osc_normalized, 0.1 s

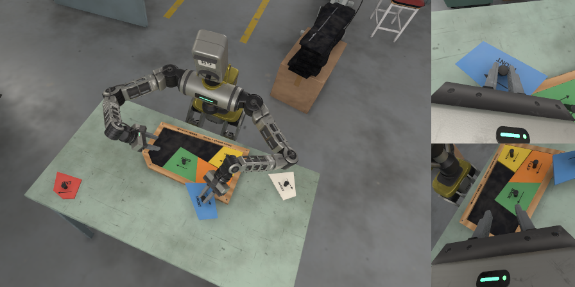R 409 -116 172, -44 57 -69, 80 61 0, 50. L 534 177 96, 62 -32 -72, -47 -88 -1, 21. Base. Camera 966 324 1293, -51 -15 -85, -38 92 7

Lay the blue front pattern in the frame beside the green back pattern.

[0.000, 0.000, 0.000, 0.000, 0.000, 0.000, 0.10, -0.038, -0.018, -0.001, 0.000, 0.000, -0.110, 0.81, 0.000, 0.000, 0.000]
